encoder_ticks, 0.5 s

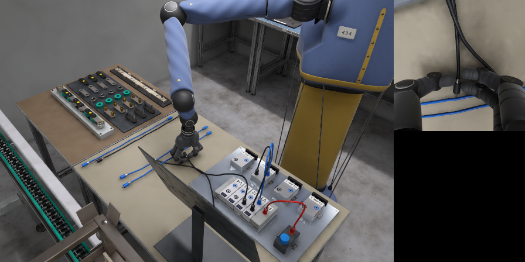R joints 61 77 -92 105 -69 -16 161, 517 -616 2, -7 -7 -99, 71 -70 0, 9, tips 0 -18 158, 15 11 159, -15 14 160. Torso joints 871. Base. Camera 1529 -246 1087, -73 -23 -65, -31 95 2
2747,2925,1007,3245,1267,1870,3881,9,0,-18,158,15,11,159,-15,14,160,871,0,0,2048

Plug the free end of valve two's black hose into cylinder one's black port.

2746,2922,1005,3242,1265,1871,3881,0,0,3,146,15,-3,151,-15,-4,150,871,0,0,2048
